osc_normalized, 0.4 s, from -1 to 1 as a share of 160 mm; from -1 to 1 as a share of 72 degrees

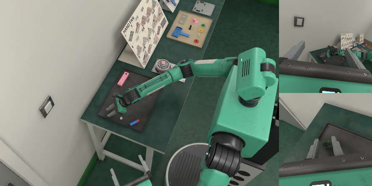R 724 30 36, 61 42 -67, 58 -82 1, 33. L 417 418 475, 73 -68 -7, -67 -73 13, 110. Base. Camera 252 718 1526, 20 -50 -84, -92 -38 1

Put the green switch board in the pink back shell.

[0.000, -0.003, -0.069, -0.002, 0.001, -0.004, 0.40, 0.000, 0.000, 0.000, 0.000, 0.000, 0.000, -1.00, 0.000, 0.000, 0.000]
